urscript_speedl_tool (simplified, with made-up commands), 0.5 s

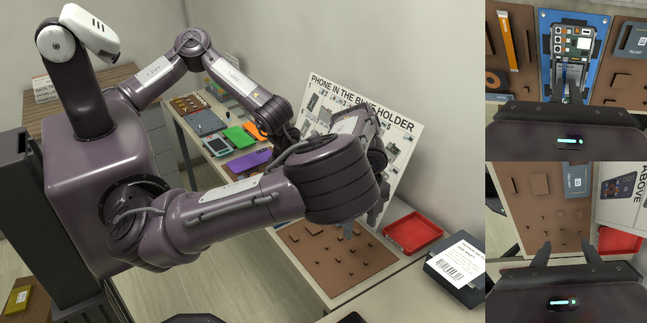R 203 635 574, 0 100 -1, 89 0 46, 61. L 51 686 758, 0 100 0, 46 0 -89, 12. Base. Camera 723, -7 58 81, 99 11 0

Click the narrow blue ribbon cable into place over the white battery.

right: speedl(in_tool([0.000, -0.001, -0.001, 0.00, 0.00, 0.00]), a=5)
right: rq_move(115)
left: speedl(in_tool([-0.001, 0.006, 0.023, 0.00, 0.00, 0.00]), a=5)
left: rq_move(228)
set_base([0.000, 0.000, 0.000])
